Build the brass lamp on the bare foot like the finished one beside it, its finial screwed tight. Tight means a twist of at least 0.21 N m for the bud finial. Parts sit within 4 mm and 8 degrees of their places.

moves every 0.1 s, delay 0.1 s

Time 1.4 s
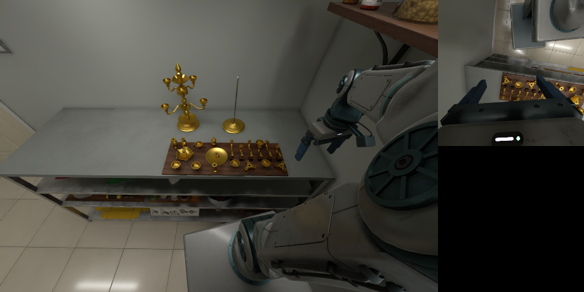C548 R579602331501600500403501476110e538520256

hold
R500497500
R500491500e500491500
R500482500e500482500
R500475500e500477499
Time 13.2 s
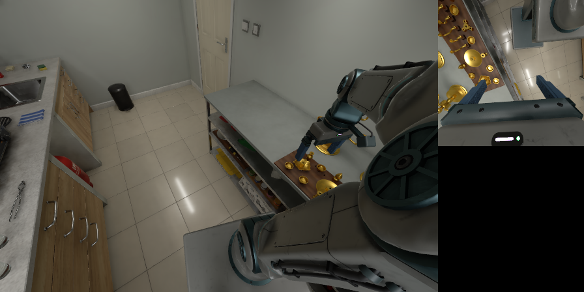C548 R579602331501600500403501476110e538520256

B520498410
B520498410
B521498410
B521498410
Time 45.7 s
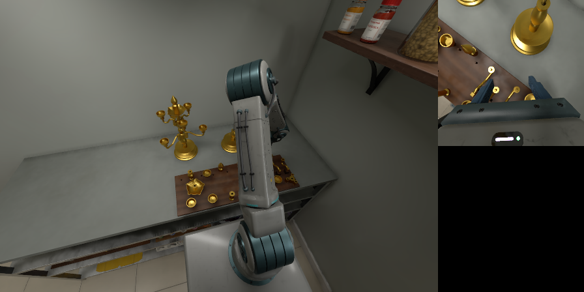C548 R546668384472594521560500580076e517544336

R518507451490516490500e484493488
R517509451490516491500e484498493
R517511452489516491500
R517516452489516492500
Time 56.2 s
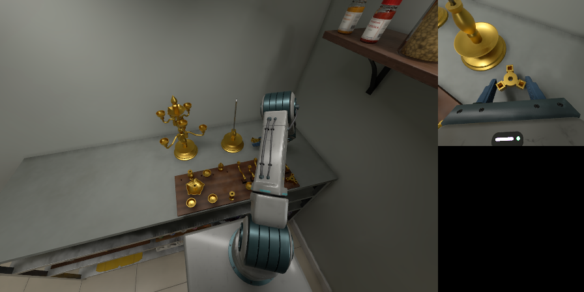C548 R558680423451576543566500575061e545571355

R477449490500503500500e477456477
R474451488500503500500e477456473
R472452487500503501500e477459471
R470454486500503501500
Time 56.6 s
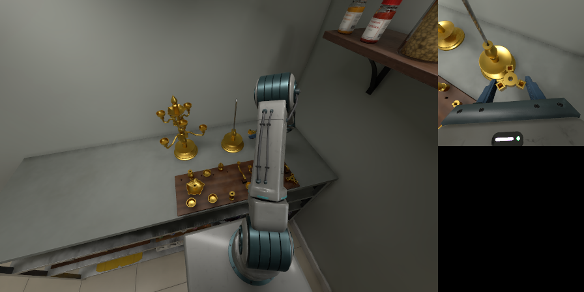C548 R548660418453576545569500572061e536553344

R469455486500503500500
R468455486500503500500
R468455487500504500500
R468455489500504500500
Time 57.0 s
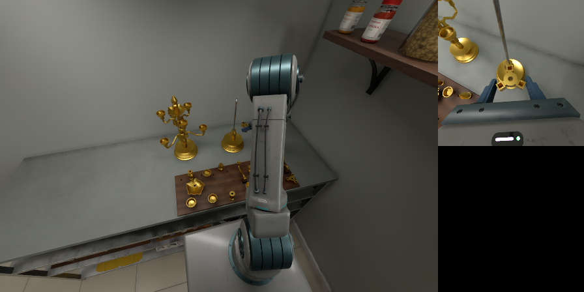C548 R537644413455576547572500569061e529541333

R468454490500504500500
R468454493500504501500
R468454496500504501500
R469454502500504500500
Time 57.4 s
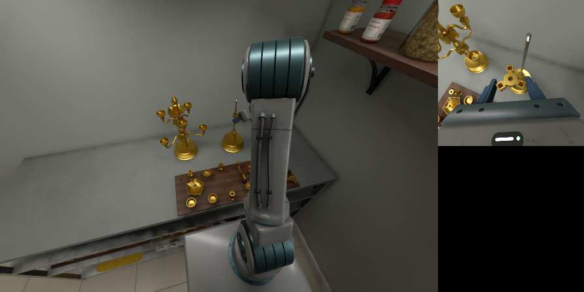C548 R524625410458575550577500564061e524529316

R471455510500504500500
R477461525500504500500
R484470538500504500500
R494481545500504500500
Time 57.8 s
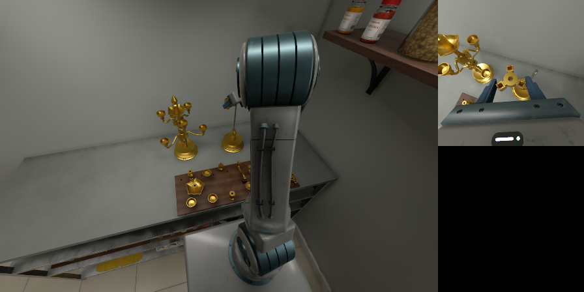C548 R512607419461576552580500559061e519527309

R503489544501503501500
R510497533501502501500
R513502520
R509503508
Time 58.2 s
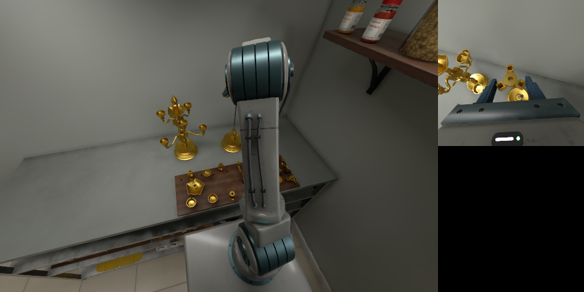C548 R515605432463576554582500557061e517532319

hold
hold
hold
R500499500
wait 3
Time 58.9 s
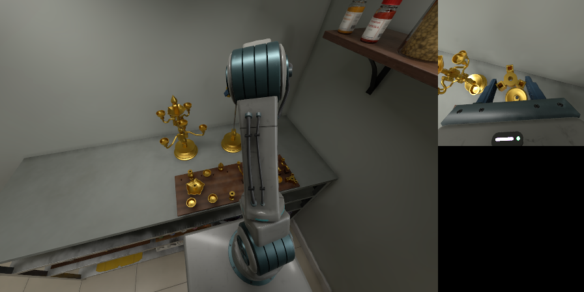C548 R516605433463575554582500557061e517533320

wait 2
R506500495501500499500
R512502489502500498500
R518503485502500497500
R518504485502500497500
R512506490
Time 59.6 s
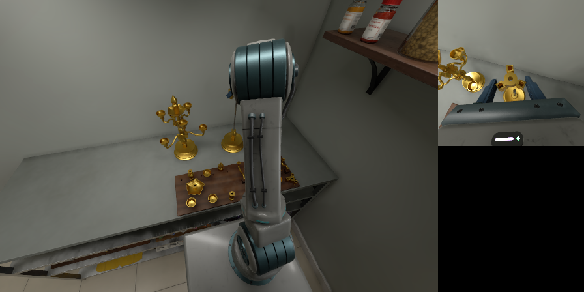C548 R521606429465575556582496557061e520530316

R505507495
R500508499
R499509499
R499510499e496502504
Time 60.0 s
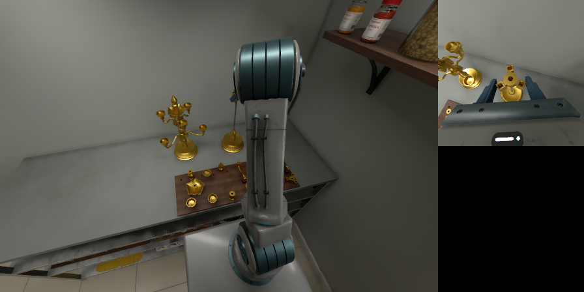C548 R523609427466575556582495557061e520530316

R500510499
R499507499
R499503499
hold
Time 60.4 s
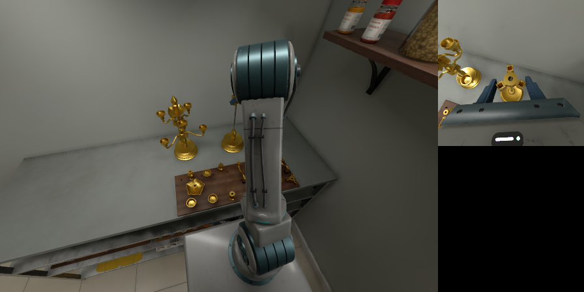C548 R523613427466575557582495557061e519531317

hold
R500511499498500502500
R501524500497500504500
R500540500497500504500
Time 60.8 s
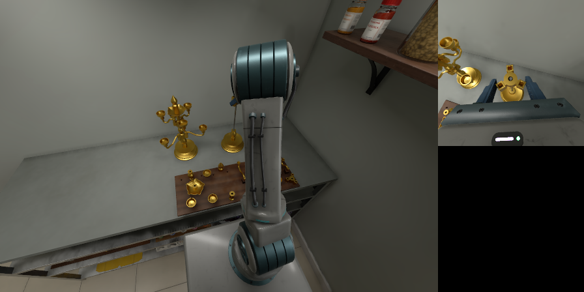C548 R523617427464575555582498557061e520533321

R501549500
R501554500
R500556500
R500555500
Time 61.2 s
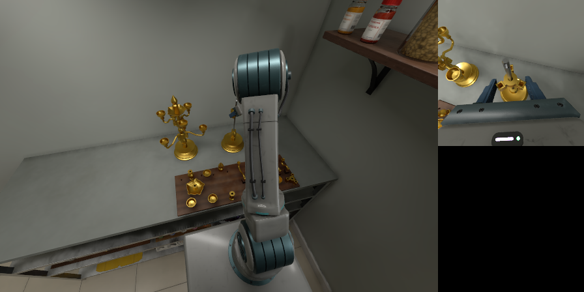C548 R523639427463575554582500557061e521540331

R501553499
R500543499
R500531499
R500520499e498512511
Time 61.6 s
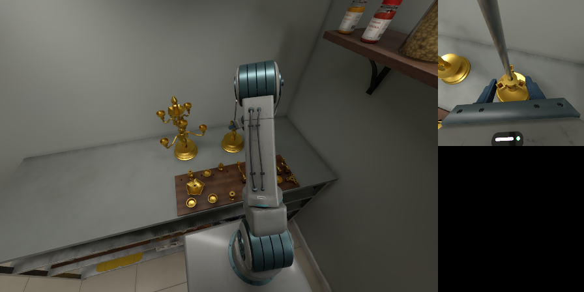C548 R523656427463575554582500557061e523546339

R501514499
R500507500
hold
hold
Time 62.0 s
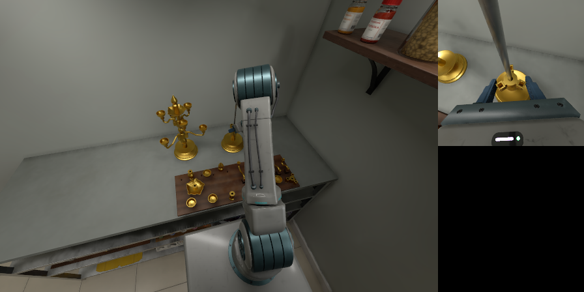C548 R523661427463575554582500557061e523550342

R500502500500500500513
hold
hold
hold
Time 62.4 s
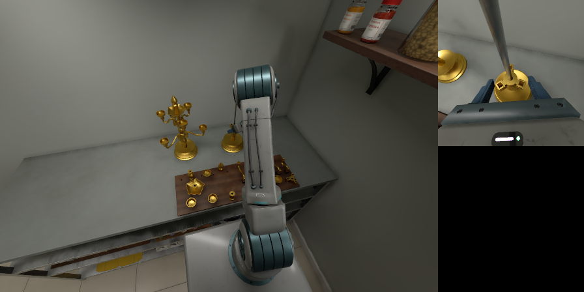C548 R523662427463575554582500557074e523550343

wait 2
R504492494
R508484487500498500500
R510482477500488500500
R509486469500477499460
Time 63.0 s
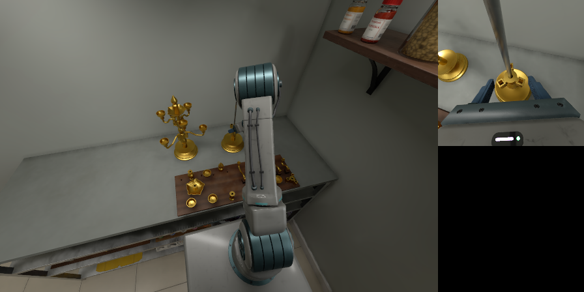C548 R525657424461575553581500559074e525546339

R508493467499471499460
R505498469499469499467
R503502471499467500500
R502504472499467500500
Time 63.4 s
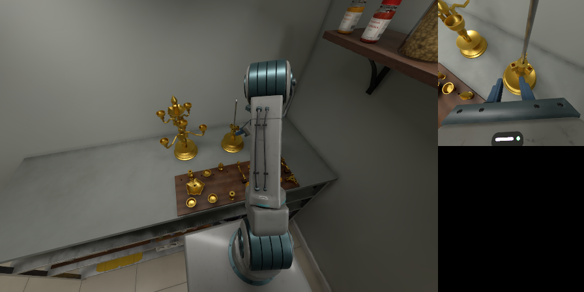C548 R528655411445576534551499586030e531546339

R503504473499468499500
R502505473500468499500
R502506473500468500500
R502506474500468500500e499512511
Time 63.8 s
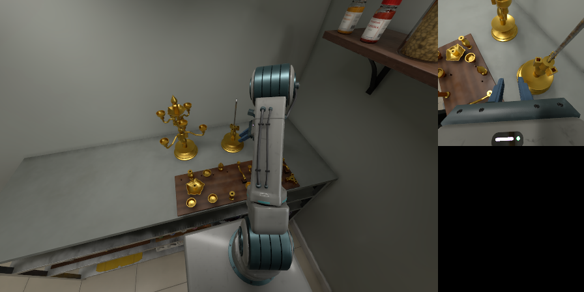C548 R529657400437577505508499600030e534550343

R502506475500468499500
R502507475500468499500
R502507474500468499500
R503507474500468499500
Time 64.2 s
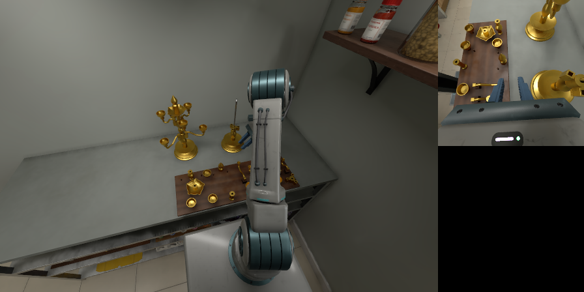C548 R530660389441578477463500593030e533554346

R502507475500468499500
R503508475500468499500
R503508476501468499500
R503509475501468499500
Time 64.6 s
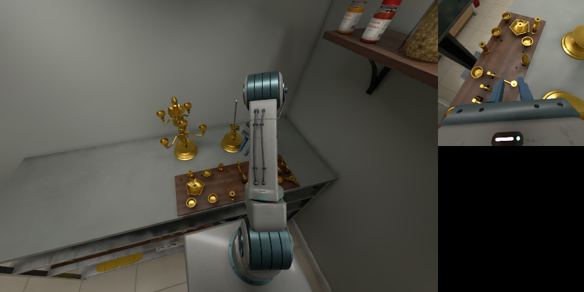C548 R531663379458579454426500567030e528556347

R503510475501469500500
R503510476500469500500
R504511476500468499500
R503513476501468499500
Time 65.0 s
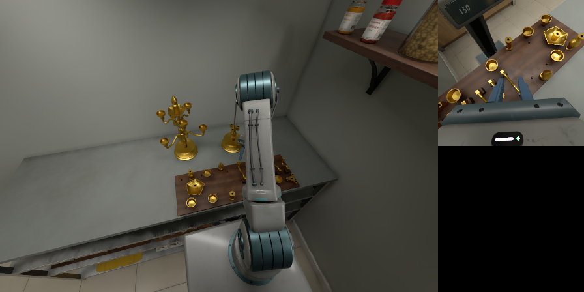C548 R533666370479579443406499534030e524555347

R503517476501469500500
R504520478501470500500
R503522483501477500500
R501521489501485500500
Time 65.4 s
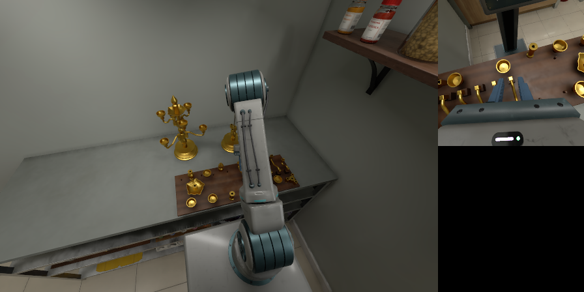C548 R534673360506580440401500489030e517555346

R501515495
R501509499500498500500
hold
hold
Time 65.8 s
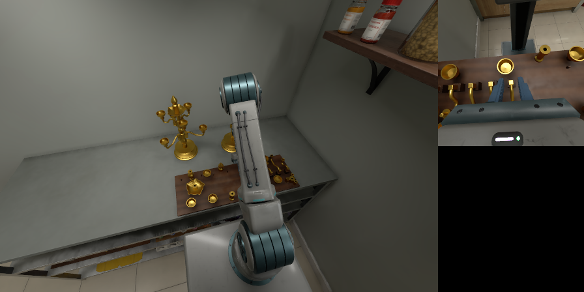C548 R535680357514580442403500476030e514557347

hold
R500506499
R500512498
R501515498
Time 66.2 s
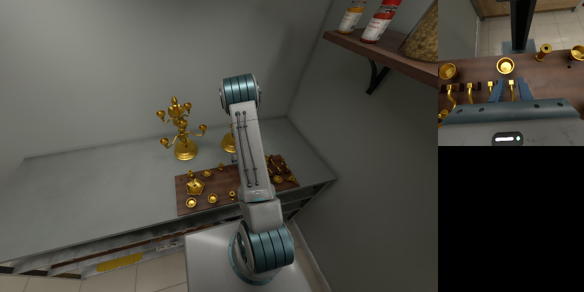C548 R535682357514580442403500476030e514559348

R501512498
R500507499
hold
hold
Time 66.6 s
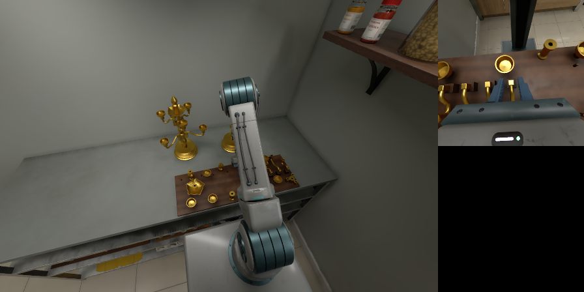C548 R535685357514580442403500476030e514561350

R500500500500500500470
hold
hold
hold
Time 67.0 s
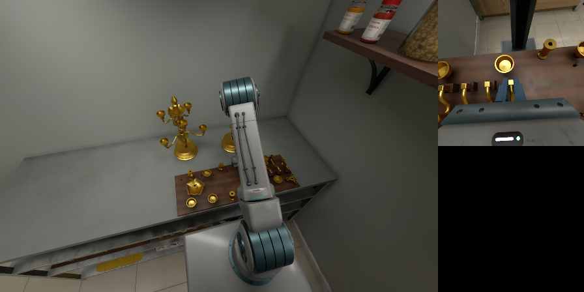C548 R535685357514580442403500476011e514561350

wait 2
R500491500
R500480501
R500467506500504500500e500480486
R500461513500509500500
R501459526500518500500
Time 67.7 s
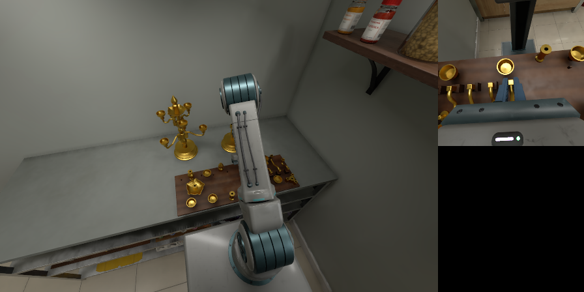C548 R535678358513580442403500478011e514557347

R502462537500526500500
R502469544500531500500
R501475546500532500500
R501480546501533500500
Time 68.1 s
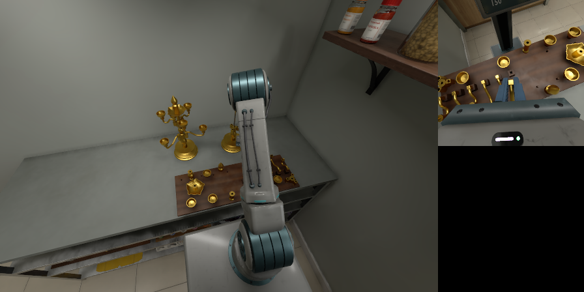C548 R535662373491580441401500516011e522555347

R502482547501533500500
R502484547501533500500
R501485547501532500500
R501485547501532500500
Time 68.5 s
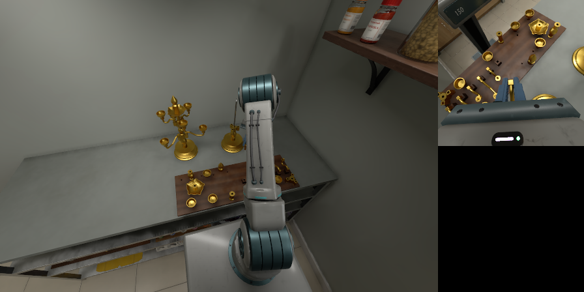C548 R536654393466581452419500559011e530561351

R502484547500533500500
R502485547500533499500
R502486548501533499500
R500487547501533499500
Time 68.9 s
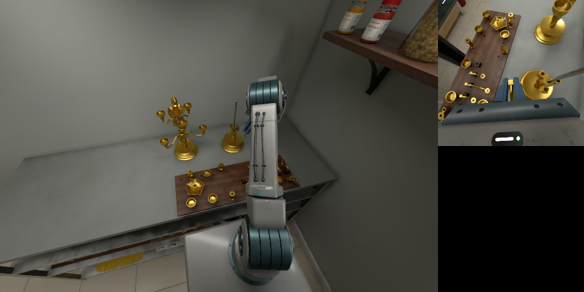C548 R536648412449581472453501588011e536565353

R498489545501532500500
R492499533500524500500
R488508519500514499500
R490511507500506499500
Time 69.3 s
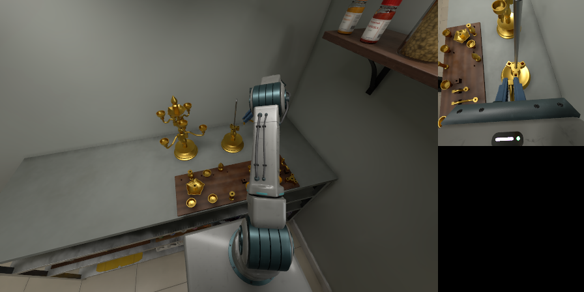C548 R534645427442581494490501599011e536568355

R495507502
R500504500
hold
hold
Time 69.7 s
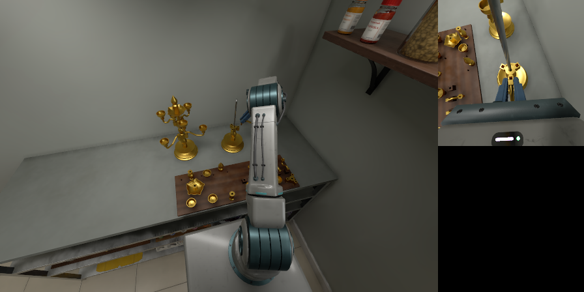C548 R533648429443582496493500600011e535568355

hold
R493501498
R487502498
R487504498
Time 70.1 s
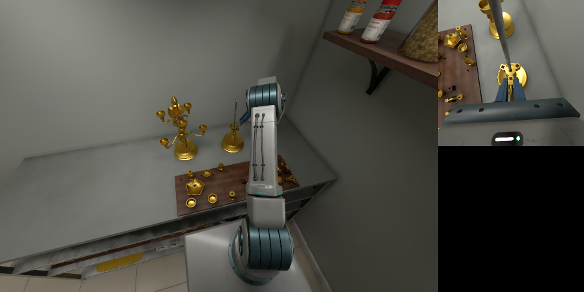C548 R530649428443582495493500600011e534567355

R494506499
R498507499
R499506499
hold
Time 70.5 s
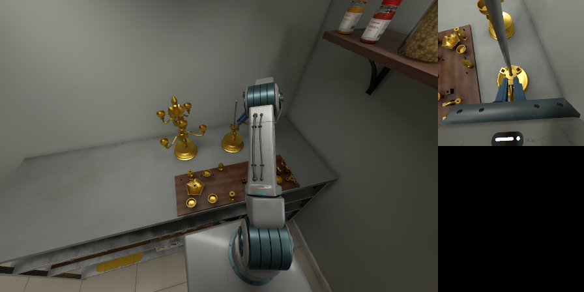C548 R528651428443582495493500600011e533567355

R500501500
hold
hold
R500505500
R500509500e497505502
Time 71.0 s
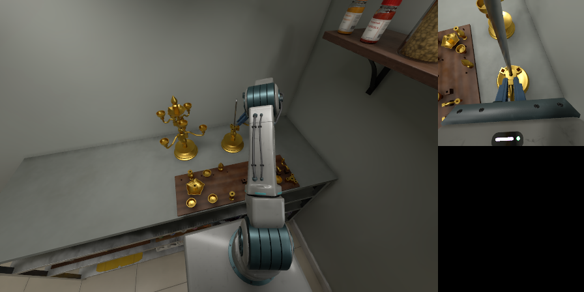C548 R528651428443582495493500600011e533568355

R500512500e497506503
R500510500e498505502
R501506500
hold
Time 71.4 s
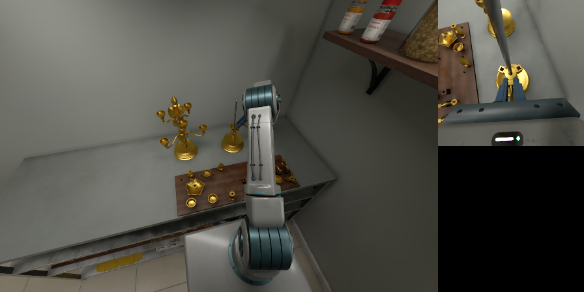C548 R528656428443582496493500600011e533570356

hold
R500502500500500500514
hold
hold
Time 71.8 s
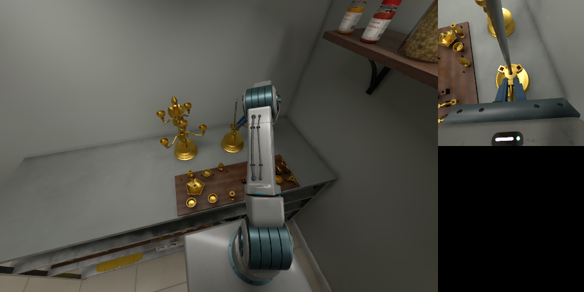C548 R528656428442582496493500600025e533570356

hold
hold
hold
R506491500
R513484498500500499537
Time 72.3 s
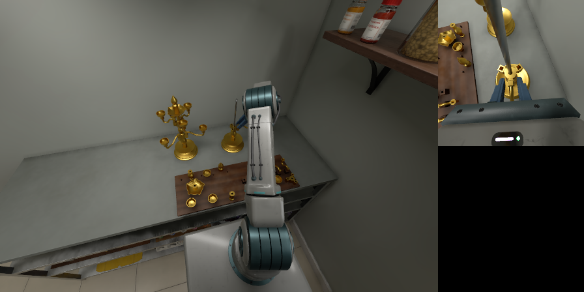C548 R528656428442582495493500600025e533570356

R524483487501500498500
R530489473500501497500
R533497462500501496500
R532506456500500496500
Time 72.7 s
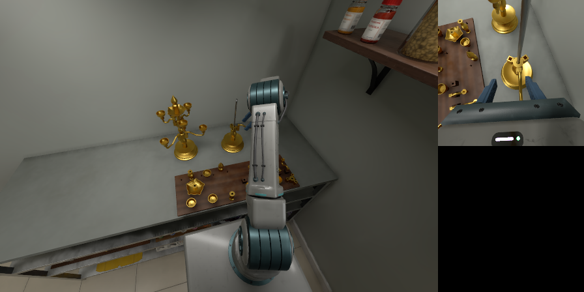C548 R540650419446584497494500600062e535561351

R529512454500500496500
R527514454500500495500
R527515454500501495500e501483486
R527515453500501495500
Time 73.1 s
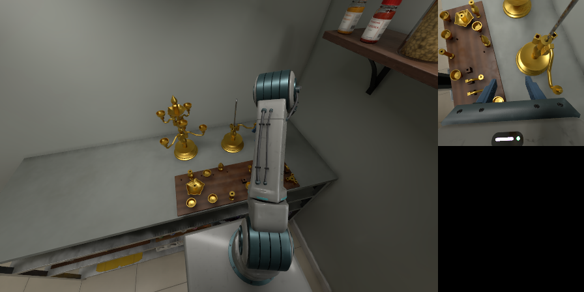C548 R550655402450587497494500600062e537554346

R527516454500500495500
R527515454500500495500
R527516454500500495500
R527517454499500494500
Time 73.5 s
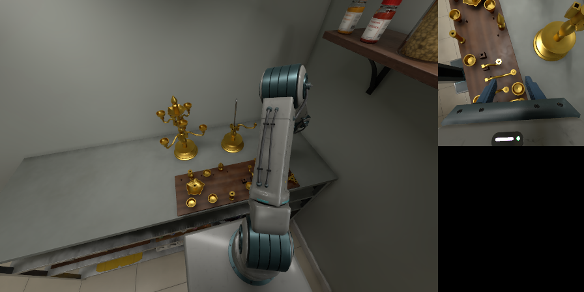C548 R562661383456590498495499600062e539549341

R526519455499500494500
R525521456500501495500
R524526459500501496500
R521530465500500496500
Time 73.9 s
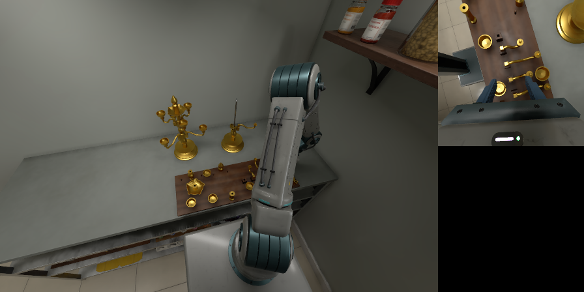C548 R572670365463593499496500600062e545547338

R513529477
R506523488
R502515496e503510508
R501508499
